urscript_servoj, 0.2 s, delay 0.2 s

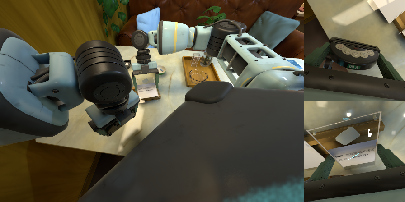R joints 119 53 -92 93 113 -93 -108, 477 -272 53, -39 25 -89, -54 -84 0, 98. L joints 136 0 -90 109 93 -93 110, 372 -65 134, 16 7 -98, 2 -100 -7, 107. Torso joints 295. Base. Head -43 56. Camera 200 -49 444, 41 -39 -83, -68 -73 0
servoj([2.0772, 0.9218, -1.5985, 1.6238, 1.9716, -1.6198, -1.8818]) # right
rq_move(28) # right
servoj([2.3684, -0.0039, -1.5783, 1.9010, 1.6255, -1.6159, 1.9152]) # left
rq_move(8) # left
set_torso([0.295])
set_base([0.000, 0.000, 0.0000])
set_head([-0.7522, 0.9708])

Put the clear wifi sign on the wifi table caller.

servoj([2.1539, 0.7162, -1.5767, 1.5344, 2.0164, -1.6960, -1.9240]) # right
rq_move(50) # right
servoj([2.3683, -0.0048, -1.5784, 1.9007, 1.6253, -1.6157, 1.9159]) # left
rq_move(31) # left
